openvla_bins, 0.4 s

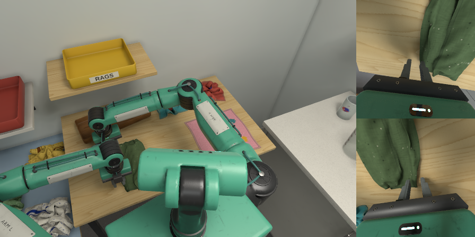R -293 131 1068, 9 63 77, -92 35 -19, 28. L -240 262 954, -5 69 72, 92 -25 30, 24. Base. Camera 921, 1 -67 -74

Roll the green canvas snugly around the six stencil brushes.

128 131 133 128 128 128 64 125 129 135 128 128 128 56 128 128 128
